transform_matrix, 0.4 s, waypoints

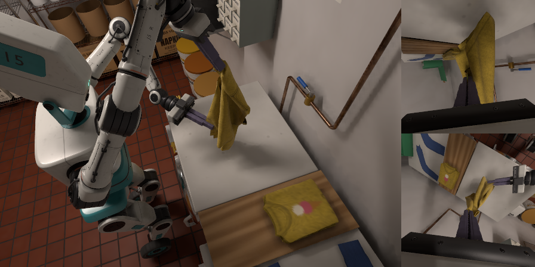R 540 -127 497, 42 -18 -89, -23 93 -29, 3. L 502 -104 201, 58 -79 -18, 81 59 0, 3. Base. Camera 333 -638 947, 13 57 -82, 92 -37 -11
right matrix: -0.881 -0.225 0.415 0.540 -0.322 0.929 -0.180 -0.127 -0.345 -0.292 -0.892 0.497; gripper: 0.003
left matrix: -0.103 0.806 0.583 0.502 0.148 0.592 -0.793 -0.104 -0.984 0.005 -0.180 0.201; gripper: 0.003
base: 0.000 0.000 0.000

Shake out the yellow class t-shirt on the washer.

right matrix: -0.821 -0.396 0.410 0.528 -0.498 0.849 -0.177 -0.137 -0.278 -0.349 -0.895 0.497
left matrix: -0.135 0.859 0.494 0.500 0.316 0.510 -0.800 -0.054 -0.939 0.048 -0.340 0.233; gripper: 0.000
